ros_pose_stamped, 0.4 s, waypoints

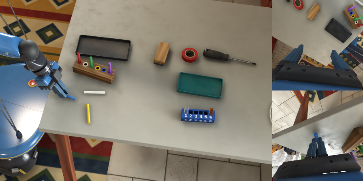R 440 -187 24, 50 -4 -87, 7 100 0, 9. L 601 215 270, 2 0 -100, -84 -54 -1, 94. Camera 913 -1014 1424, -13 54 -83, 96 29 4
right_pose: {position: {x: 0.4398, y: -0.1865, z: 0.0238}, orientation: {x: 0.033, y: 0.966, z: -0.010, w: 0.258}}
right_gripper: {position: 0.0089}
left_pose: {position: {x: 0.6006, y: 0.2150, z: 0.2704}, orientation: {x: -0.877, y: 0.480, z: -0.010, w: 0.003}}
left_gripper: {position: 0.0940}

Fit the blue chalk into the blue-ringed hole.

right_pose: {position: {x: 0.4459, y: -0.1783, z: 0.0437}, orientation: {x: 0.105, y: 0.957, z: 0.036, w: 0.267}}
right_gripper: {position: 0.0070}
left_pose: {position: {x: 0.6004, y: 0.2150, z: 0.2704}, orientation: {x: -0.877, y: 0.480, z: -0.010, w: 0.003}}
